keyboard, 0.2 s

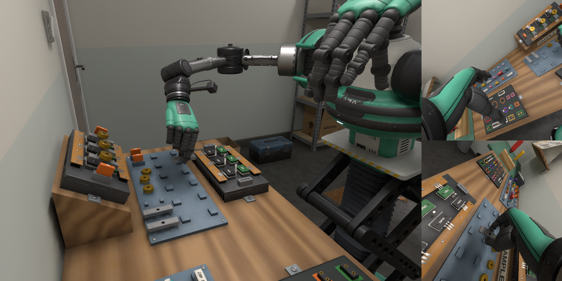R -70 299 627, -17 98 -8, 38 -1 -92, 5, tips 15 32 124, 16 59 125, 7 45 63, -10 42 56, -22 42 51. L 180 68 356, 0 100 0, 92 0 39, 96, tips 15 12 123, 21 -106 124, 4 -106 125, -13 -107 122, -28 -104 102. Base. Camera 387, 0 38 93, 100 0 0

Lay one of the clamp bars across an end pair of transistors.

R> d29 w45 x5 ring 0 2 -1
